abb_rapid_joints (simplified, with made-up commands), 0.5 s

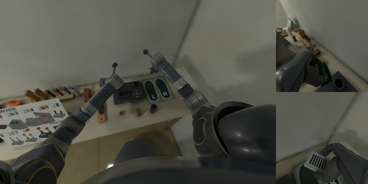R joints 36 52 -60 80 11 -86 83, 628 -275 220, 21 15 -96, 58 -82 0, 53, tips 15 13 125, 24 81 126, 7 81 125, -10 43 56, -22 42 51. L joints 11 44 -63 82 -8 -99 126, 588 95 200, 49 -17 -86, -33 -95 0, 12, tips 16 -28 125, 15 -68 126, 7 -44 68, -10 -42 61, -22 -40 55. Torso joints 634. Base. Camera 104 -17 744, 54 -13 -83, -23 -97 0
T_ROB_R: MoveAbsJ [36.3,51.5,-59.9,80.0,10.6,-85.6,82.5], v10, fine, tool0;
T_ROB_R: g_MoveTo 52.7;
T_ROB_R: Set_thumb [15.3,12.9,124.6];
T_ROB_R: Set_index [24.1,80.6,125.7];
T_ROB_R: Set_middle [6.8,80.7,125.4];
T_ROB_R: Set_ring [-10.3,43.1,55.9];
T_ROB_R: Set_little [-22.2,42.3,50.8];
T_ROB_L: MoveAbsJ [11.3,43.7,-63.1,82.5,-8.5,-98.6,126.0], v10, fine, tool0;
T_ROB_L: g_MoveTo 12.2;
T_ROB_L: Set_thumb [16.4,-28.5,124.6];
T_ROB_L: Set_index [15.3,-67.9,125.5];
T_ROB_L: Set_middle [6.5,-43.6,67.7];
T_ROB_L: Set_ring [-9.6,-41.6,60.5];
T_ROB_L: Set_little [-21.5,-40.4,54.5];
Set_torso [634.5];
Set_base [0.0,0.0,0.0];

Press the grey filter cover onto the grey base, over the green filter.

T_ROB_R: MoveAbsJ [36.3,51.6,-59.8,80.0,10.6,-85.6,82.5], v10, fine, tool0;
T_ROB_R: g_MoveTo 38.0;
T_ROB_R: Set_thumb [16.7,33.0,121.6];
T_ROB_R: Set_index [22.4,70.4,124.7];
T_ROB_R: Set_middle [6.3,69.4,123.2];
T_ROB_R: Set_ring [-10.7,42.6,55.7];
T_ROB_R: Set_little [-21.8,42.3,50.7];
T_ROB_L: MoveAbsJ [-15.2,45.2,-56.0,59.5,-8.6,-106.0,153.2], v300, fine, tool0;
T_ROB_L: g_MoveTo 0.0;
T_ROB_L: Set_thumb [16.5,-32.9,123.6];
T_ROB_L: Set_index [15.5,-62.2,124.4];
T_ROB_L: Set_middle [6.5,-43.6,67.9];
T_ROB_L: Set_ring [-9.7,-41.6,60.1];
T_ROB_L: Set_little [-21.3,-40.4,54.6];
Set_base [0.0,0.1,0.0];
